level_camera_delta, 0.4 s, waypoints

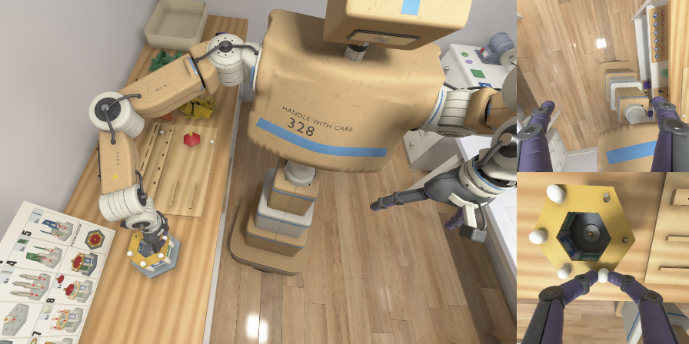R -241 834 218, 0 100 1, 6 -1 100, 10, tips 0 -14 146, 0 13 146. L 347 439 169, 0 100 0, -97 0 23, 126, tips 0 75 146, 0 -74 147. Base. Camera 972, 7 86 50, 100 -8 0

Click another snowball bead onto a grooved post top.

R500505500500500500490t500512495i500483493 B500500500
